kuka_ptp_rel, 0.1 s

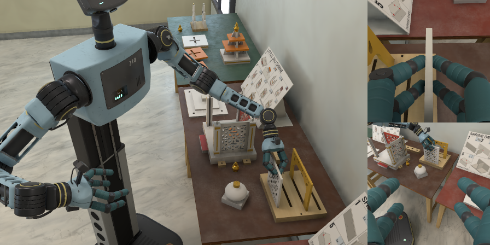R joints -37 47 52 123 124 -85 26, 336 -307 465, 31 85 -44, 94 -34 0, 70, tips 19 -43 131, 19 43 131, -19 43 131, -19 -43 131. L joints 23 31 -18 54 85 -52 10, 585 293 150, 50 -55 -67, -76 -64 -4, 1, tips 19 9 130, 19 -9 131, -19 -9 131, -19 9 130. Torso joints 902. Base. Camera 882 -732 1198, -46 64 -62, 82 57 -3

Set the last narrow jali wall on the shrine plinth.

L: PTP_REL {A1 -1.86, A2 2.01, A3 0.64, A4 4.98, A5 -0.99, A6 0.07, A7 4.49}
L: GRIP(0.0)
